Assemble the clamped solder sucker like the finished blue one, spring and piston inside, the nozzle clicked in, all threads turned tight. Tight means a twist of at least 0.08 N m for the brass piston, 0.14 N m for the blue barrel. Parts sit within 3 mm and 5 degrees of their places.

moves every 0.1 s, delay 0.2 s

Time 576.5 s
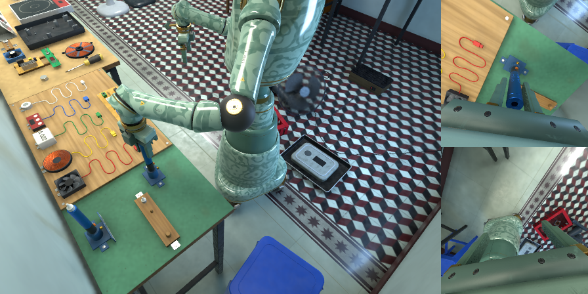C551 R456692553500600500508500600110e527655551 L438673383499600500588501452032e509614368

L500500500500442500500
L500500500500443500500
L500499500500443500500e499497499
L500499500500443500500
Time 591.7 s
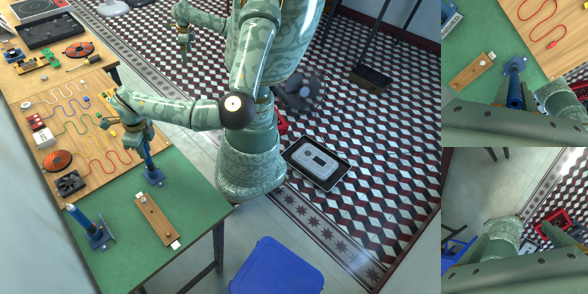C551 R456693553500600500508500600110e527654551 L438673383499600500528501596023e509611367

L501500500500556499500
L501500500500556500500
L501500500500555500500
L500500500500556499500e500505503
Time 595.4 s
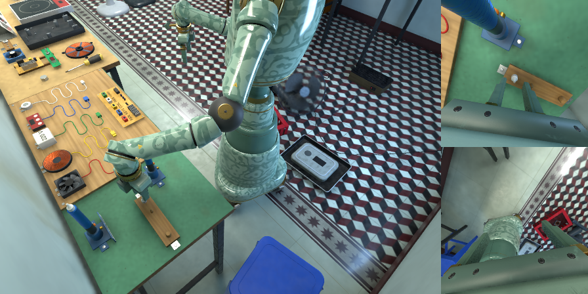C551 R456692553500600500508500600110e527654551 L434693356499600500580501440034e503622376

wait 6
L501504499
L500509498
L500516498
L500519499
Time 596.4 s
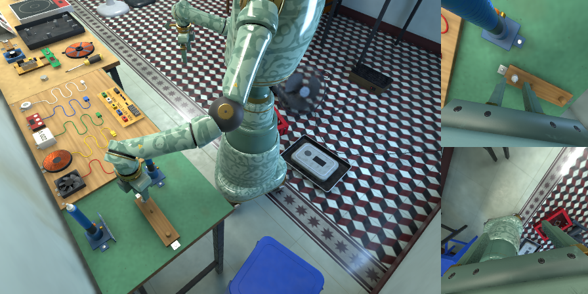C551 R456692553500600500508500600110e527654551 L435694356499600500580501440034e503623376

L501517500
L500511500
L500505500
hold
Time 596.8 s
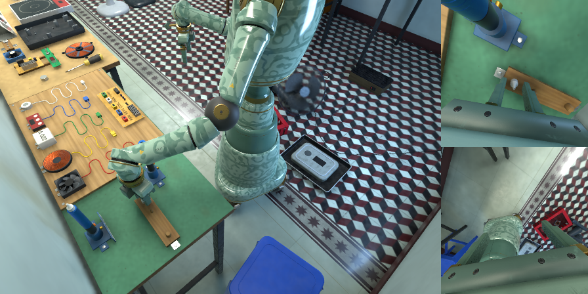C551 R456692553500600500508500600110e527654551 L435701356499600500580501440034e500625379

hold
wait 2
L500500500500500500466
hold
hold
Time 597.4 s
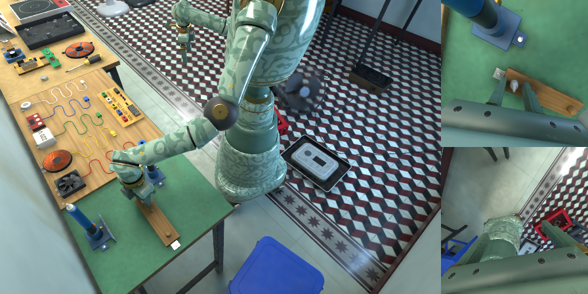C551 R456692553500600500508500600110e527654551 L434703356499600500580501440034e500625380

hold
L500498500
L500493500
L501486500
L501474500
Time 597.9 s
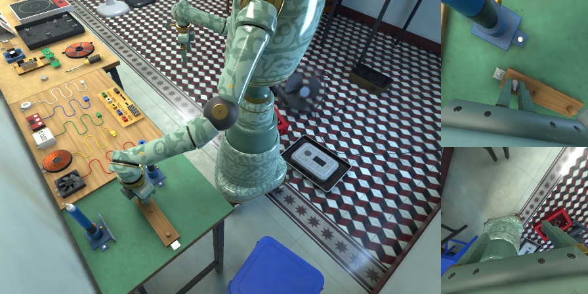C551 R456692553500600500508500600110e527654551 L434703356499600500580501440015e500625380

L500461500
L500453501
L500449502
L501449504
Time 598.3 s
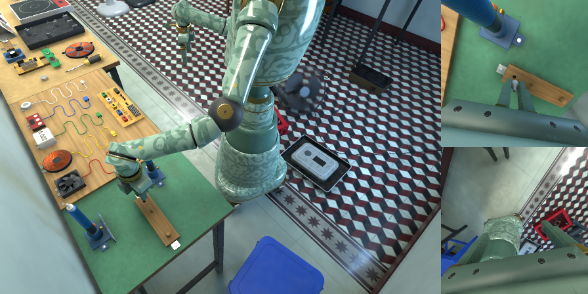C551 R456692553500600500508500600110e527654551 L434693356498600500580501440015e504622375

L502450508
L502452515e505478487
L503454522e504478489
L504462532
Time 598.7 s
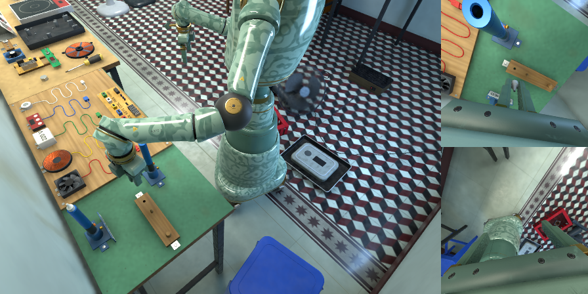C551 R456692553500600500508500600110e527654551 L435671358498600499580501440015e508612368

L505470539
L505481543
L505491541
L504500530
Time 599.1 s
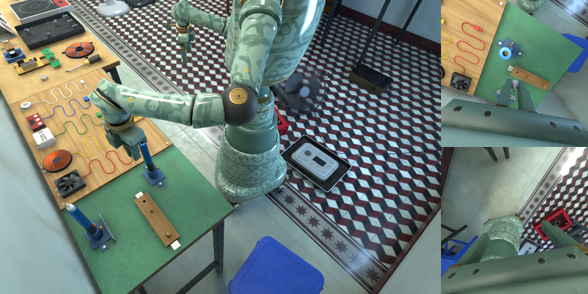C551 R456692553500600500508500600110e527654551 L436655370499600499580501440015e509603363

L502505517
L500505507
hold
L500500500
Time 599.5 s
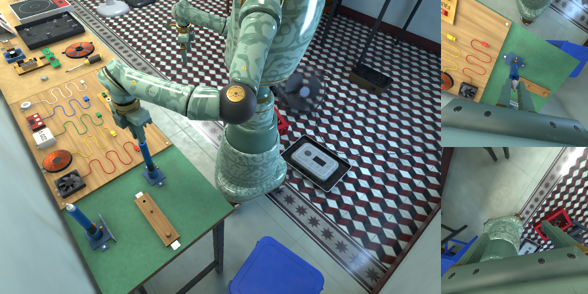C551 R456692553500600500508500600110e527654551 L438654383499600500580501440015e508603364

hold
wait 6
L501502500
L501505500
L501508500
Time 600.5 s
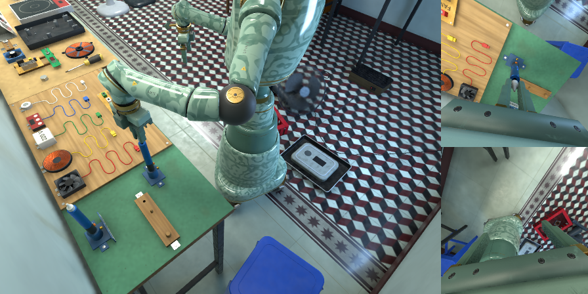C551 R456692553500600500508500600110e527654551 L438655383499600500580501440015e508603364

L500509500
L500509500
L500511501
L500513500e501511504
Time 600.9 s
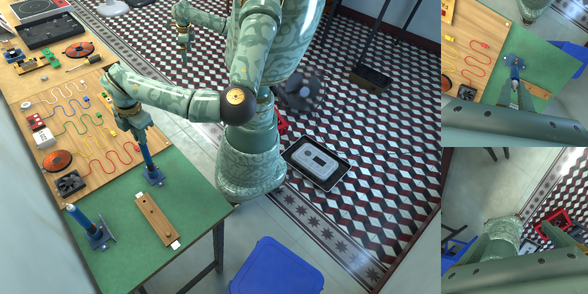C551 R456692554500600500508500600110e527654551 L438657383499600500580501440015e509605364

L500514500
L501511500
hold
hold
